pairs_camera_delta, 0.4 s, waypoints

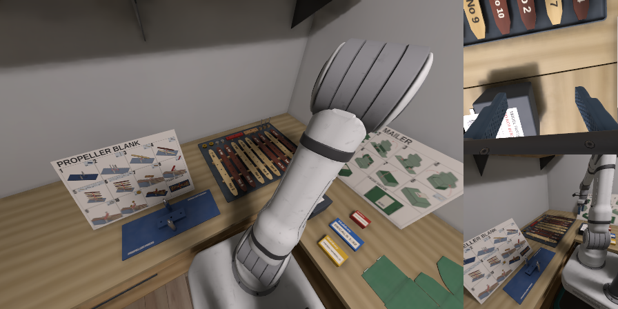R 375 20 669, -1 68 73, 93 -26 26, 79. Base. Camera 660, 0 -70 -71

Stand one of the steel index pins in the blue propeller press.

position x=-45 y=-76 z=+77 rotation rx=+4.4 ry=+3.1 rz=+5.7 grip=-54 | base forward=+0 left=+0 turn_left=+0.0
